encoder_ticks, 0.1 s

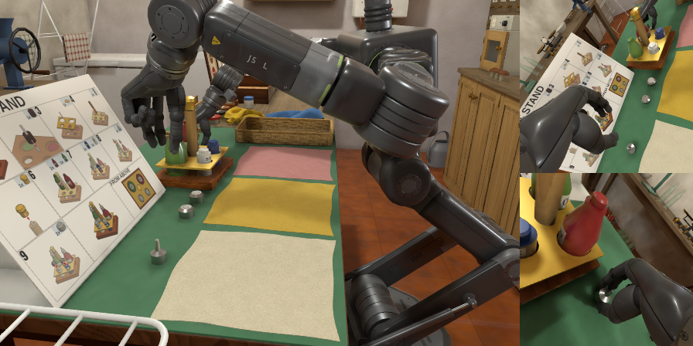R joints 104 37 -106 112 53 -59 71, 521 -79 15, 0 0 -100, 95 30 0, 16, tips 14 29 124, 25 60 126, 5 61 124, -10 40 60, -21 40 54. L joints 94 73 -61 83 109 -85 -37, 500 419 192, 0 0 -100, -64 77 0, 36, tips 15 -21 124, 23 -72 126, 6 -72 125, -10 -40 66, -21 -39 60. Torso joints 191. Base. Camera 365 1066 385, -2 -93 -36, -100 3 0
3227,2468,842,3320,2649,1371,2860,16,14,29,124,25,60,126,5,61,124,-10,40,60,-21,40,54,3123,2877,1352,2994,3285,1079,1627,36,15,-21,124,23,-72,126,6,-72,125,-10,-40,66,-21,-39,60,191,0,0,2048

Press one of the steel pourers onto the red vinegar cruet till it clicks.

3238,2471,850,3325,2664,1364,2852,1,18,54,115,21,46,121,5,51,120,-10,41,57,-21,40,52,3123,2877,1352,2995,3285,1079,1627,35,15,-21,124,23,-72,126,6,-72,125,-10,-40,66,-20,-39,59,191,0,0,2048
